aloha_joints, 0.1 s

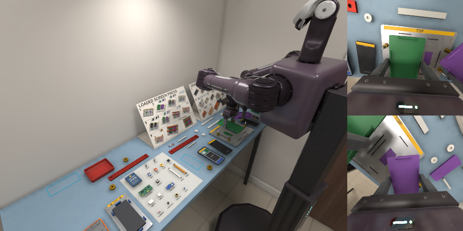R joints 89 47 -112 101 -68 -6 -103, 452 -222 90, 0 0 -100, 92 -40 0, 77. L joints 85 1 -108 85 -71 -3 6, 412 -60 92, 0 -1 -100, 21 -98 1, 85. Torso joints 848. Base. Camera -253 808 774, 72 -47 -51, -55 -84 -1
[1.485, 0.021, -1.879, 1.484, -1.247, -0.060, 0.107, 0.78, 1.545, 0.818, -1.950, 1.770, -1.185, -0.098, -1.797, 0.70, 0.848, 0.000, 0.000, 0.000]

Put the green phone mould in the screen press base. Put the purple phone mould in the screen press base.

[1.477, 0.029, -1.886, 1.485, -1.238, -0.067, 0.100, 0.70, 1.545, 0.816, -1.950, 1.770, -1.185, -0.098, -1.796, 0.63, 0.848, 0.000, 0.000, 0.000]
